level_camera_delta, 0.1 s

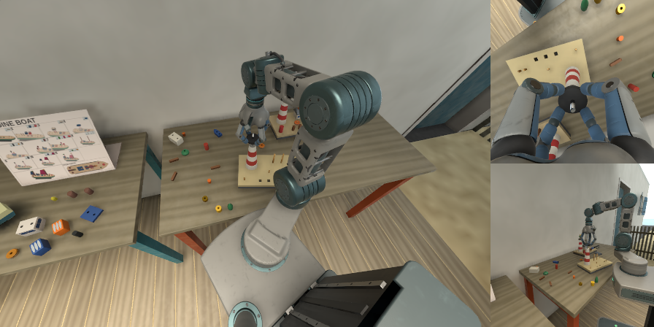R 32 518 505, 0 100 0, -50 0 87, 47, tips 0 -32 157, 33 0 157, 0 34 157, -33 0 157. Base. Head -35 54. Camera 754, 0 81 58, 100 0 0

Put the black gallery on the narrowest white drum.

R501524500500500500485t500509497i485500494m500485494r515500494 B500500500
